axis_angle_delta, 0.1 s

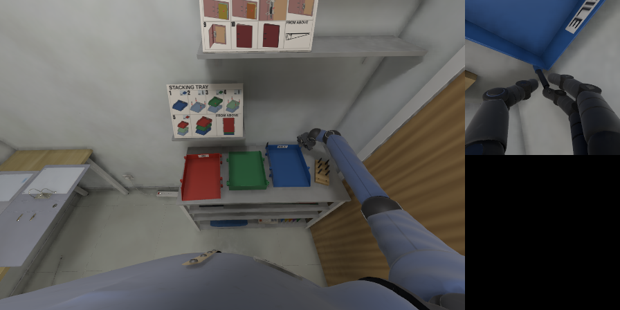R 1027 -411 104, 53 -8 -84, 68 63 37, 12, tips 0 -19 176, 15 19 178, -15 11 175. Base. Camera 134 4 980, 62 10 -78, 15 -99 -1

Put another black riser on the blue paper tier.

position: 0.0 0.0 0.0; gripper: 2.3; thumb: 0.0 -0.4 0.0; index: 0.0 0.4 0.0; middle: 0.0 1.1 0.2
